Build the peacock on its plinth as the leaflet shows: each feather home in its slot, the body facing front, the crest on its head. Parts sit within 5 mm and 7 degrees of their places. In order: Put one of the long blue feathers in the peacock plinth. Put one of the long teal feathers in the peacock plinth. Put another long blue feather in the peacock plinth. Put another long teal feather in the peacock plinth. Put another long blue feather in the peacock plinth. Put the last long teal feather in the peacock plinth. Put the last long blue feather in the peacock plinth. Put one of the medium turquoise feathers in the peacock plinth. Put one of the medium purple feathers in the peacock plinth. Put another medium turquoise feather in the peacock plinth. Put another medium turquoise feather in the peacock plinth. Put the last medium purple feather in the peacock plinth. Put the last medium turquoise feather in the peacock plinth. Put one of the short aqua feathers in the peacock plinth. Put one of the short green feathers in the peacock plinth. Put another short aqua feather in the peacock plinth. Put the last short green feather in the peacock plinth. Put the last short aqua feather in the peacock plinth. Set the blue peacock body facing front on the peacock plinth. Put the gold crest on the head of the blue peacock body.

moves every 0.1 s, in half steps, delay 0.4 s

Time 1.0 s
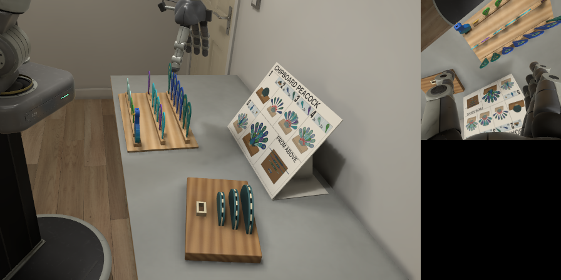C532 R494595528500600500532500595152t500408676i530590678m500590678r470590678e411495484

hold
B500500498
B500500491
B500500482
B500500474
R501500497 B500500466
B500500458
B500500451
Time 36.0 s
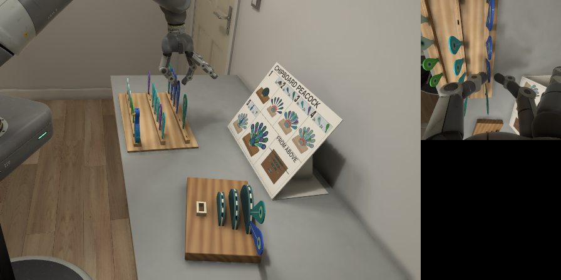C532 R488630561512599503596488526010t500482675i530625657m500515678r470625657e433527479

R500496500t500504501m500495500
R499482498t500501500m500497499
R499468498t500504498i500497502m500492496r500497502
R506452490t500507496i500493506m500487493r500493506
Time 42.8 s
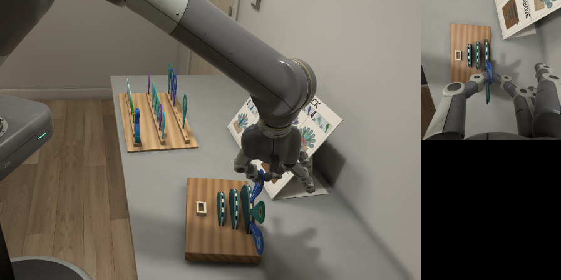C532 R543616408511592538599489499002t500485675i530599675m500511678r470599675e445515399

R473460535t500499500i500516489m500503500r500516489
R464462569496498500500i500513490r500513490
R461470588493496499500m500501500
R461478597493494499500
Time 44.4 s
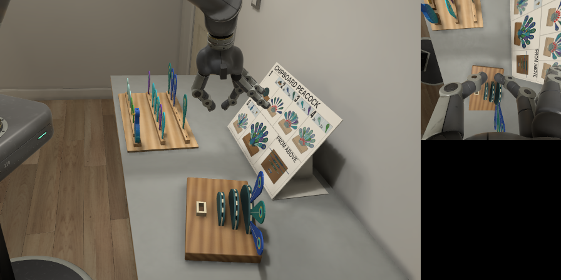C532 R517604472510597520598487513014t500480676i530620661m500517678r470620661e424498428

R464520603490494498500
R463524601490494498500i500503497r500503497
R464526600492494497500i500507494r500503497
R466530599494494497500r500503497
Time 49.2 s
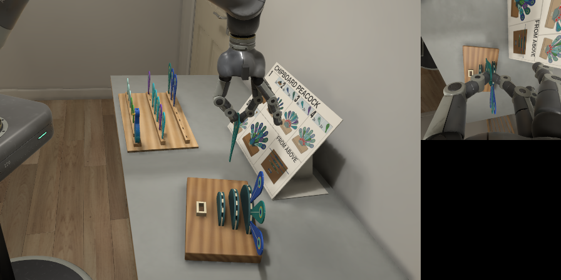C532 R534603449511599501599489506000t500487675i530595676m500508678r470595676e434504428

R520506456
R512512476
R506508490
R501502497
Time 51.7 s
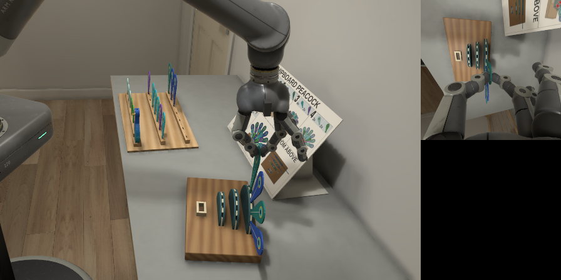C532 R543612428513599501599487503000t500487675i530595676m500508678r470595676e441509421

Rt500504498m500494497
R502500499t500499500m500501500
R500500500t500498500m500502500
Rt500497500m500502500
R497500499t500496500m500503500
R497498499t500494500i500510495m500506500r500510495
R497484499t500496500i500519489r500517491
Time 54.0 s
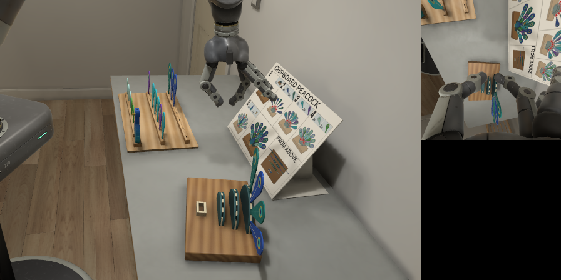C532 R522603480513599501599487510014t500480675i530624657m500517678r470623659e429502438

R455508598500494500500
R455510598501494502500
R456510598501494502500
R458512597502494499500
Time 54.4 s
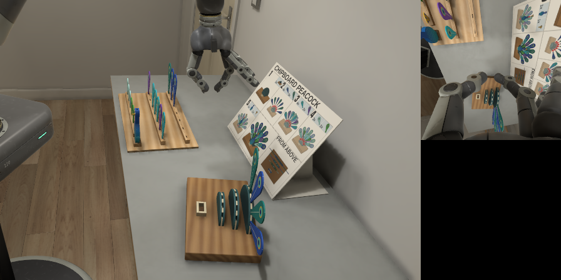C532 R512604502513599502598487515014t500480675i530624657m500517678r470622659e428504446

R456514598502494499500
R456516598500494500500
R459518598500494500500
R461520597
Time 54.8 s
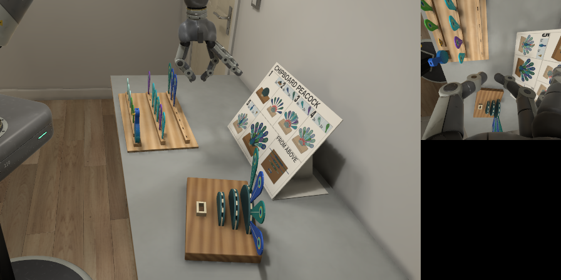C532 R502606524512599502597488519014t500480675i530624657m500517678r470622659e428508456

R463524596502496499500
R467528596502496499500
R471532592502496499500
R477536580502496499500
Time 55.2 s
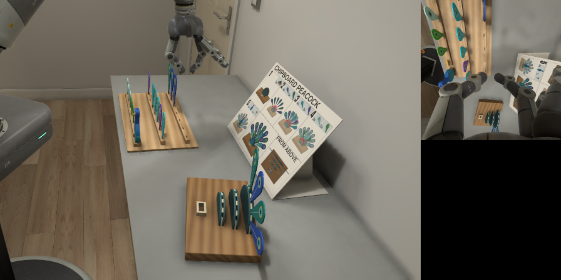C532 R493610546512599502597488523014t500480675i530624657m500517678r470622659e429516469

R483536563
R492530540
R498524522
R500512509
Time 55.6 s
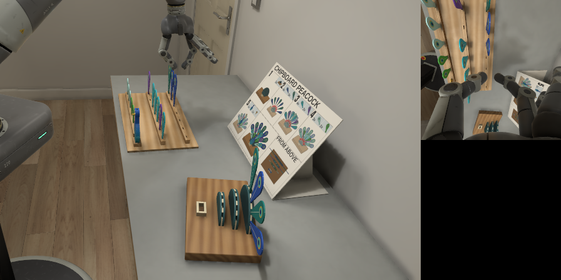C532 R485617567512599502596488526014t500480675i530624657m500517678r470622659e430528482

hold
hold
hold
hold
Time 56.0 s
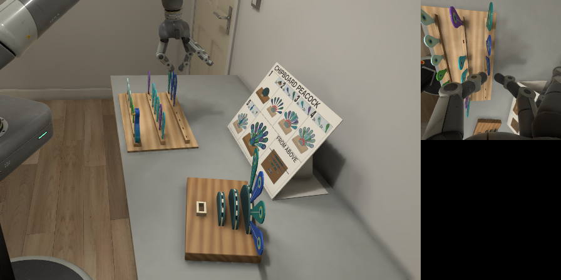C532 R484623575512599503596488526014t500480675i530624657m500517678r470622659e430534488

hold
R500514500
R499528498
R499534498498500501500
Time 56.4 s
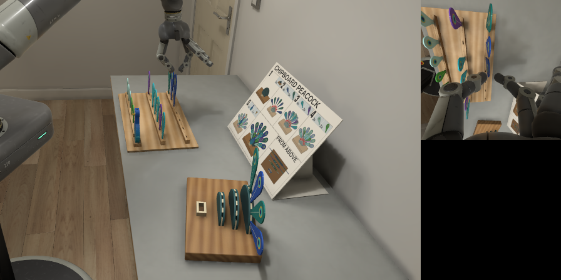C532 R484623575512599503596488526014t500480675i530624657m500517678r470622659e430534487

R500528500t500503501m500496500r500502498
R500518500t500504501m500495500
R500508500t500504500m500495500
R500502500t500506500m500495500r500503497
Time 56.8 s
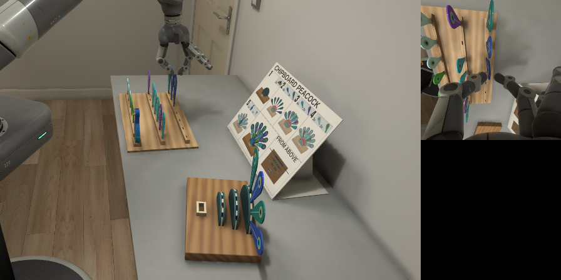C532 R484628575512599503596488526014t500480675i530624657m500517678r470622659e431535488

R499502498t500506500m500495500
R499500498m500495500
R500494500t500505500m500496500
R500482500t500503498i500499501m500494497r500503497
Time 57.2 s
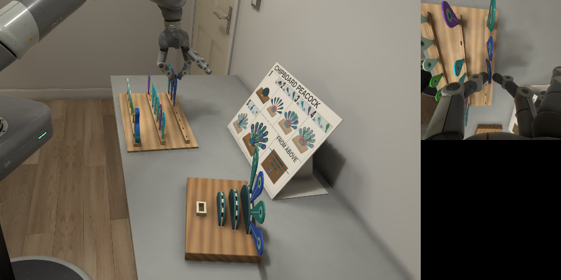C532 R484631575512599502596488526005t500484676i530624657m500512678r470621660e431537489

R501470497t500506496i500493506m500488494r500499500
R505460488t500509495m500484492r500495504
R512458476i500492506m500486493r500493505
R523460449497502499500i500492506m500486493r500495504
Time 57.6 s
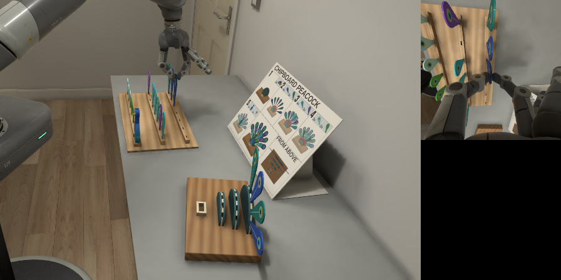C532 R484629575512599502596488526000t500487677i530624657m500510679r470621661e431536488

R533466426494502501500t500509496i500492506r500497502
R540472413493504499500i500492505m500486494r500499501e513462452
R545478409493504499500i500492505
R545482409491504500500i500492505r500498501
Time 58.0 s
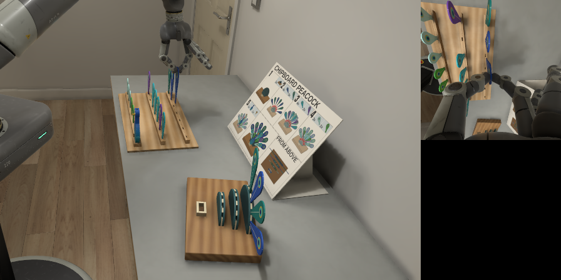C532 R487621569512599502596488526000t500488675i530615664m500509678r470610669e430530484

R545484409491506500500i500492505
R543486410490506498500i500492505
R544486407488506499500i500494503r500496502
R544486407488506499500
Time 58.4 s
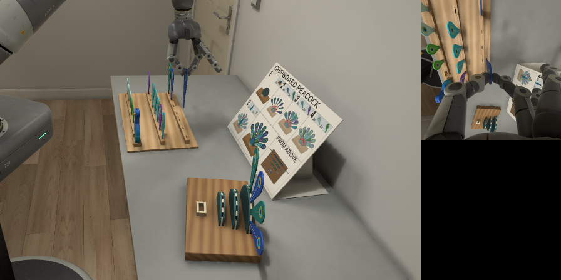C532 R496615549513599496596489524000t500488675i530606671m500509678r470609670e433522473

R545486409488506499500r500495503
R546486408488508499500i500498501r500495503
R546488406488508499500
R544490407488506499500
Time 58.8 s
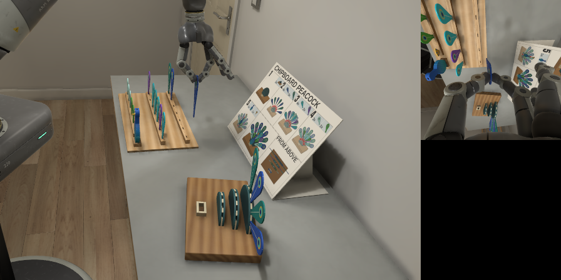C532 R506612528513599489597489520000t500488675i530598675m500509678r470605672e434517465

R543490410488506499500
R543490410490506498500
R544490407490506498500
R544490407488506499500
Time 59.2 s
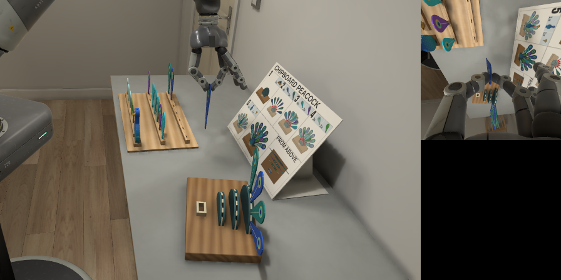C532 R516610507513597480598490516000t500488675i530596676m500509678r470600675e435514459

R545490409490506498500
R545492409490506498500
R544494407490504498500
R544496407493504499500
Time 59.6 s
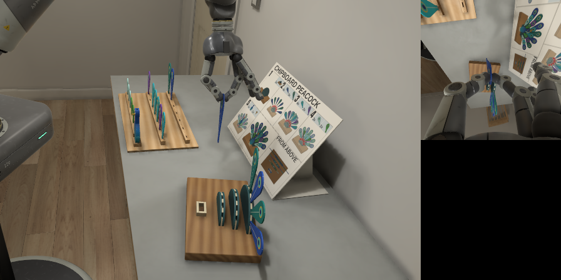C532 R526607487512595472599491512000t500488675i530596676m500509678r470600675e438514454

R541496411493504499500
R536500422495504498500
R528504438496502497500
R520508456497500499500
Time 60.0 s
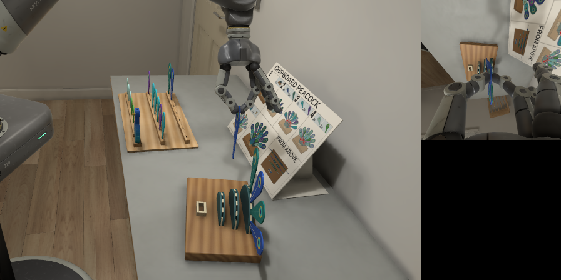C532 R535606466512593466599491509000t500488675i530596676m500509678r470600675e441514449

R510510472
R504506486
hold
hold
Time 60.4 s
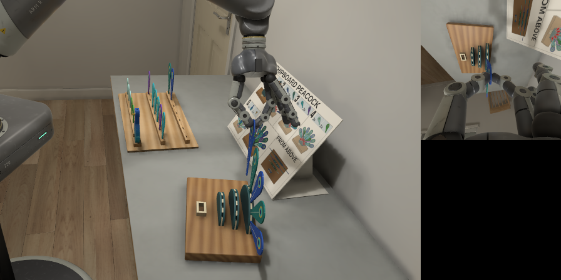C532 R542607452512592463599491507000t500488675i530596676m500509678r470600675e445516445

hold
hold
R497504499499500498500
R495508496
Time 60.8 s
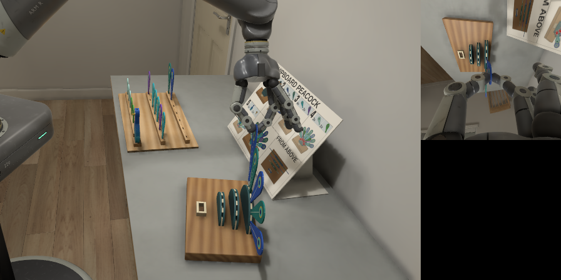C532 R543608450512592463599490508000t500488675i530596676m500509678r470600675e445516445

R497508495501500497500
R500508496
R500510496
R500512496
R500510496
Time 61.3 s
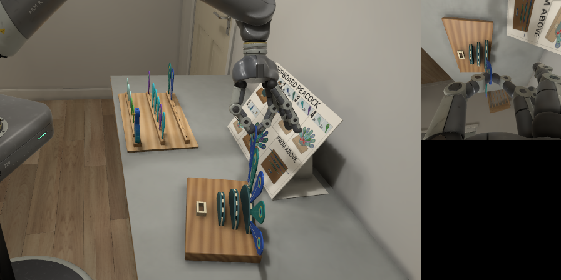C532 R542609449513592463599489508000t500488675i530596676m500509678r470600675e444515444

R500508496
R500510496
R500510496
R500510496
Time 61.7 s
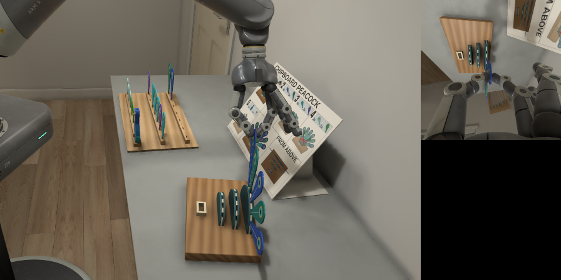C532 R542611448513592463599489508000t500488675i530596676m500509678r470600675e444515444

R499510494
R499510494
R500510496
R501508497
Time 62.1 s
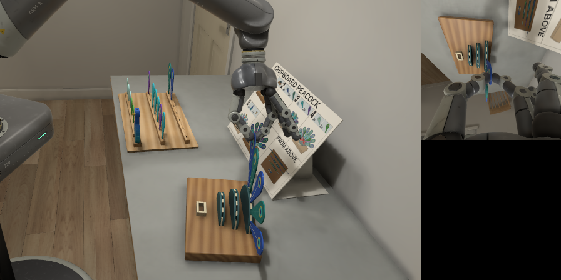C532 R542613448513592463599489508000t500488675i530596676m500509678r470600675e445516444

hold
hold
Rt500507497m500488495
R501500497t500503499m500495498
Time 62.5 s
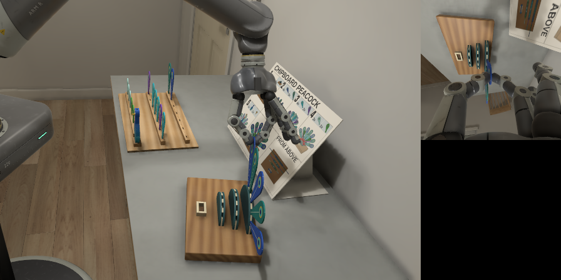C532 R542616447513592463599489508000t500488675i530596676m500509678r470600675e445516444

Rt500499500m500501500
R499502498500502500500t500498500m500502500
Rt500496500m500503500
R498498501t500496500m500504500
R497486506t500494500i500513493m500506500r500511493
R495474516t500497500i500520488r500514491
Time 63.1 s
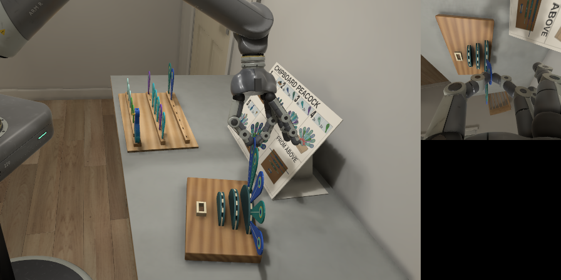C532 R542616446513592463599489507001t500487676i530596676m500511678r470600675e446516444

R489472535500498500500t500498500i500520487r500515490
R481478558503498501500t500499500i500514490r500514490
R471488578505498502500i500511491m500501500r500512491
R466496590507498501500i500508494
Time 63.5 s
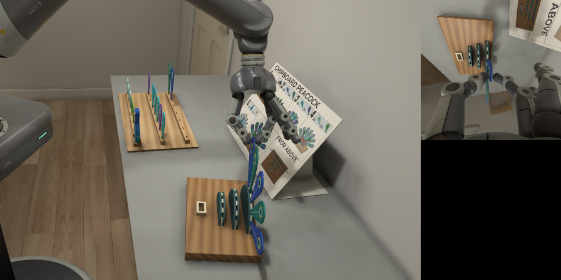C532 R541613448513592463599489507011t500482676i530606671m500516678r470607670e445515444

R463502596507496501500r500504496
R461504597508496503500i500503498
R459506594510496502500r500503497
R458508592510496502500r500505496
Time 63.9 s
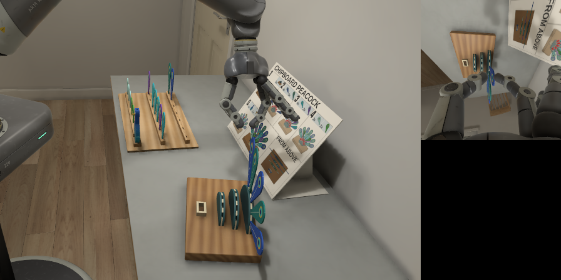C532 R537610462513593466599489508013t500481676i530620660m500517678r470622660e442514447

R458508592511496503500
R459510594513496502500
R456512593513496502500i500502498r500501499
R455510591513494502500
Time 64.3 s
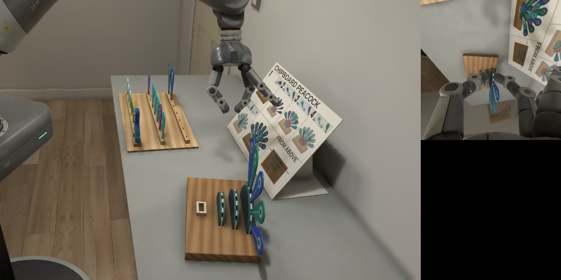C532 R527611486513595473599489511013t500481676i530623658m500518678r470622660e438514454

R455508591513494502500
R455508591514496501500
R455510591514494501500
R454510589514494501500
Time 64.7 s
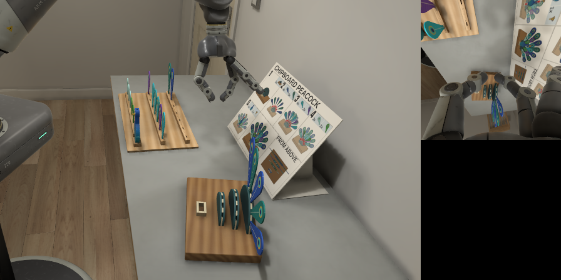C532 R517614507512598482599490513013t500481676i530623659m500518678r470625656e437515459

R455510591514494501500
R455508591513494502500
R455508591513496502500
R455508591514496501500
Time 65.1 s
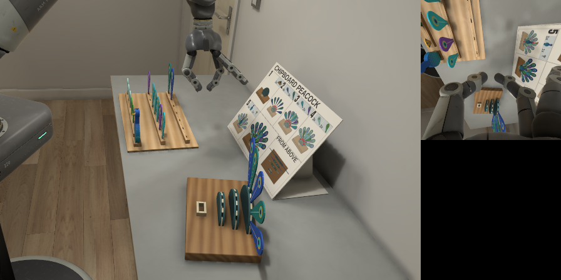C532 R507616528512599492598490516013t500481676i530623659m500518678r470625656e435517464

R456508593514494501500
R456506593512494501500
R458508592512496501500
R459506594512496501500
